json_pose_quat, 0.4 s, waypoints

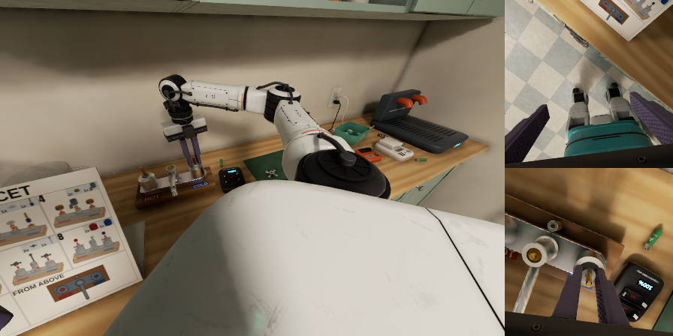R 464 -489 112, 0 0 -100, -57 -82 0, 21. L 304 29 324, 0 0 -100, 0 -100 0, 128. Base. Head -71 39. Camera 97 -81 496, 25 -73 -63, -95 -32 0
{"right": {"position": [0.464, -0.489, 0.112], "rotation": [0.000, -0.954, 0.301, -0.001], "gripper": 0.021}, "left": {"position": [0.304, 0.029, 0.324], "rotation": [0.001, 1.000, 0.001, 0.000], "gripper": 0.128}, "base": [0.000, 0.000, 0.000], "head": [-1.246, 0.688]}

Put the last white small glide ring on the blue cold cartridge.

{"right": {"position": [0.464, -0.489, 0.111], "rotation": [-0.002, -0.954, 0.301, 0.003], "gripper": 0.036}}
